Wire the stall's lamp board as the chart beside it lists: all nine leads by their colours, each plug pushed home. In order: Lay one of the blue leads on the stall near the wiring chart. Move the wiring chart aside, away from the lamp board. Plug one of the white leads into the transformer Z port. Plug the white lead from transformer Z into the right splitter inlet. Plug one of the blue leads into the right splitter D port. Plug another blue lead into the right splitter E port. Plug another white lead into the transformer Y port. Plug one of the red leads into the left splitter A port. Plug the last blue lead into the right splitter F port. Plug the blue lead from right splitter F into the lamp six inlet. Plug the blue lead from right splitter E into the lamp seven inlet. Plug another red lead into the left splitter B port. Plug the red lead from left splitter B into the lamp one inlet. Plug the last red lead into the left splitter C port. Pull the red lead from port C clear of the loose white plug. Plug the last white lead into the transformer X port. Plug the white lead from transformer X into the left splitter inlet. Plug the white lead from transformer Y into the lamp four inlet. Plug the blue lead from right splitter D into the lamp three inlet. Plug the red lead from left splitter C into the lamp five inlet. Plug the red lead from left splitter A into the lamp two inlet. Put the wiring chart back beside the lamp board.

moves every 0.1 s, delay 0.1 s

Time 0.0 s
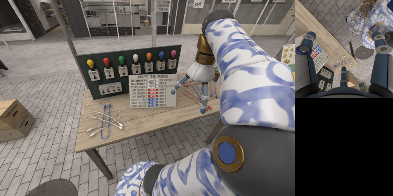C540 R548575341500600501423500437142t500418647i571541647m429541647e535537264 E461541

hold
E492501
E470503
E438507
E404511
E375514
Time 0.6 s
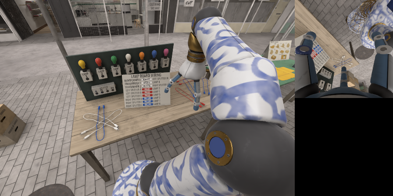C542 R525574348500600501437500423142t500418647i571541647m429541647e527537271 E449542

E356517
E347518
E350517
E365515
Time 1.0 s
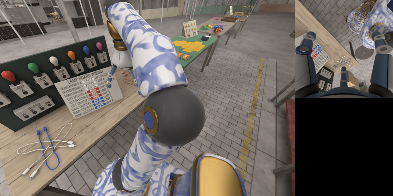C545 R461573345499600500485500401142t500418647i571541647m429541647e502536279 E419546

E392512
E427509
hold
hold
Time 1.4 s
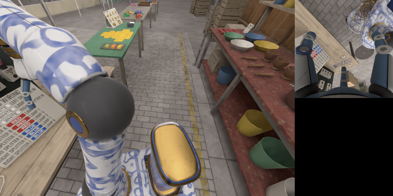C548 R415572317499600500529500404142t500418647i571541647m429541647e481535276 E393548

hold
hold
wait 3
E505500
E520499
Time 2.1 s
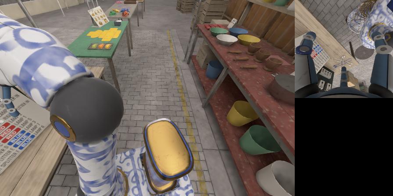C549 R413572314499600500532500405142t500418647i571541647m429541647e479535275 E391549

E543499
E571498
E599498
E625497
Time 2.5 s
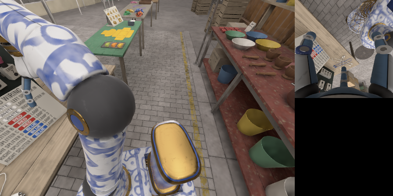C548 R435572333499600500509500400142t500418647i571541647m429541647e491535279 E405548

E646496
E663496
E674496
E680496
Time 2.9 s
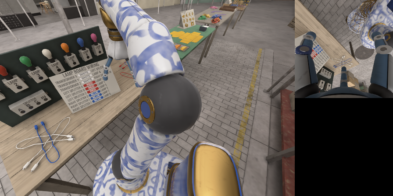C547 R511572351500600501447500415142t500418647i571541647m429541647e522535275 E442547

E679496
E673496
E661496
E643497
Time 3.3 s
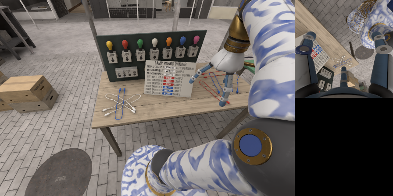C546 R590573313500600501404500473142t500418647i571541647m429541647e546535249 E485546

E621497
E595498
E566498
E538499
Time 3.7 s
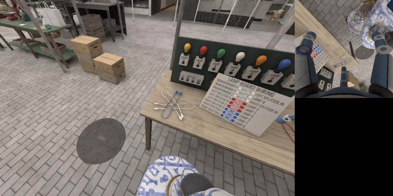C546 R617573265500600501402500519142t500418647i571541647m429541647e550536226 E511546

hold
hold
hold
hold
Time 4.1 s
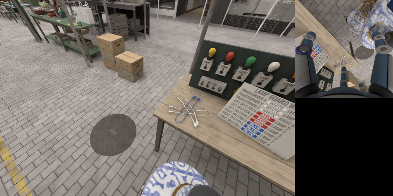C546 R619573258500600501403500525142t500418647i571541647m429541647e550536223 E514546

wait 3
B500498500
B500495499
B500492498
B500489497
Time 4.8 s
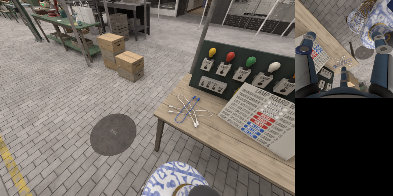C546 R619573258500600501403500525142t500418647i571541647m429541647e550536223 E514546

B500485496
B500482496
B500479495
B500476495
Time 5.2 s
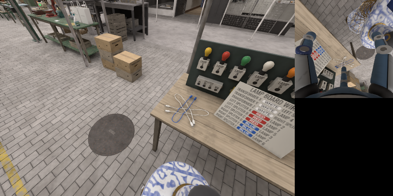C546 R619573258500600501403500525142t500418647i571541647m429541647e551536223 E514546

B500473494
B500470493
B500467492
B500464492
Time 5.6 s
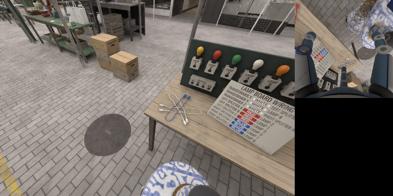C546 R619573258500600501403500525142t500418647i571541647m429541647e550536223 E514546

B500462492
B499460491
B499457490
B500454489
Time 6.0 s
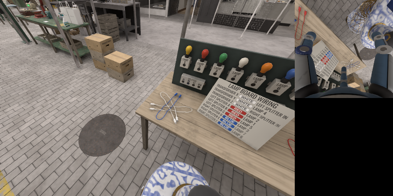C546 R619573258500600501403500525142t500418647i571541647m429541647e552536223 E514546

B500452489
B500451489
B499449489
B499447488
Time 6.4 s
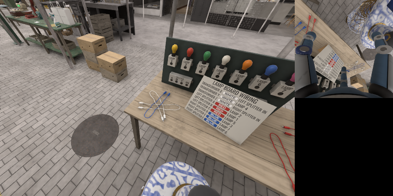C546 R619573258500600501403500525142t500418647i571541647m429541647e550536223 E514546

B499446487
B500445487
B500443487
B500442487
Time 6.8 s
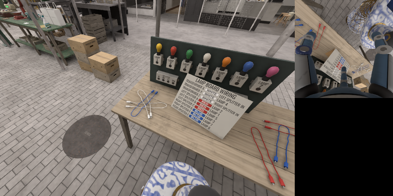C546 R619573258500600501403500525142t500418647i571541647m429541647e553536222 E514546

B499441487
B499441487
B499441486
B500440486
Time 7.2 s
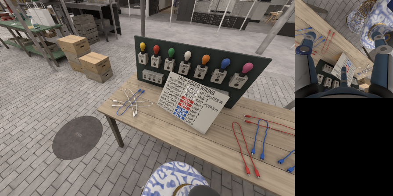C546 R619573258500600501403500525142t500418647i571541647m429541647e552536223 E514546

B500440486
B499440486
B499440486
B499440487
